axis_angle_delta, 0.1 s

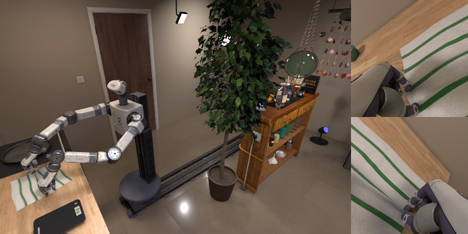R 781 -80 924, 1 0 -100, 100 10 1, 0, tips 17 40 123, 18 55 124, 7 45 62, -10 43 56, -22 42 51. L 758 197 926, -4 0 -100, -99 -10 4, 14, tips 15 -26 124, 15 -67 125, 7 -44 74, -10 -41 66, -21 -39 59. Base. Camera 833 1317 1801, -66 -61 -44, -67 75 -2

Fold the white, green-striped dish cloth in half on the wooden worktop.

right position: 0.1 0.0 -0.7; rotation: -0.35 0.93 0.12 0.3; thumb: 0.1 1.6 -0.6; index: 0.2 -1.5 -0.6; middle: 0.0 0.0 0.0; ring: 0.0 0.0 0.0; little: 0.1 0.0 0.0
left position: 0.1 -0.1 0.3; rotation: -0.03 -1.00 0.00 1.7; gripper: 1.6; thumb: 0.0 0.2 0.0; index: 0.0 -0.3 0.0; middle: -0.1 0.0 0.0; ring: 0.0 0.0 0.0; little: 0.0 0.0 0.0
base: 0.0 0.0 0.0
